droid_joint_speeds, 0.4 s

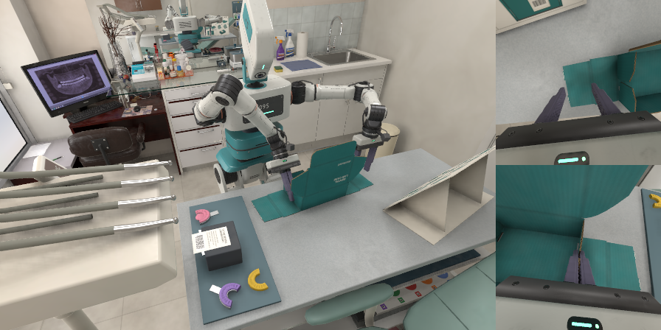R joints 127 -1 -132 123 63 -59 135, 457 -37 20, 64 -4 -77, -6 -100 0, 3. L joints 92 59 -86 100 -86 91 -142, 471 295 50, 3 -8 -100, -6 -100 7, 65. Torso joints 300. Base. Camera 1100 -512 742, -75 33 -58, 43 90 -4

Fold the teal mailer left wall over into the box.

[0.00, 0.00, 0.00, -0.01, 0.00, 0.00, -0.01, 1.00, -0.06, -0.02, -0.17, -0.07, -0.02, -0.16, -0.05, 0.49, -0.001, 0.000, 0.000, 0.000]
